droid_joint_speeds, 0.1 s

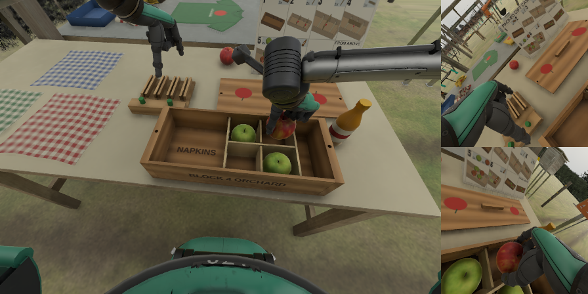R joints 107 40 -101 124 64 -106 130, 440 -136 119, 1 0 -100, 66 -75 0, 45, tips 15 6 125, 15 86 126, 6 45 62, -10 42 56, -22 42 51. L joints 105 55 -86 105 77 -67 34, 559 158 209, -1 0 -100, -94 35 1, 65, tips 15 7 124, 15 -101 125, 6 -44 74, -10 -40 66, -22 -39 59. Torso joints 234. Base. Head 3 49. Camera 136 4 452, 55 3 -83, 5 -100 -1

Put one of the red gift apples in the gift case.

[0.12, -0.04, -0.20, 0.00, 0.03, 0.13, 0.08, 0.69, 0.000, 0.000, 0.000, 0.000, 0.000, 0.000, 0.000, 0.000, 0.000, 0.000, 0.000, 0.000, 0.000, 0.000, 0.000, 0.01, -0.01, 0.01, -0.01, 0.01, -0.01, -0.01, 0.33, 0.000, 0.000, 0.000, 0.000, 0.000, 0.000, 0.000, 0.000, 0.000, 0.000, 0.000, 0.000, 0.000, 0.000, 0.000, -0.005, 0.000, 0.000, 0.00, 0.00, 0.00]
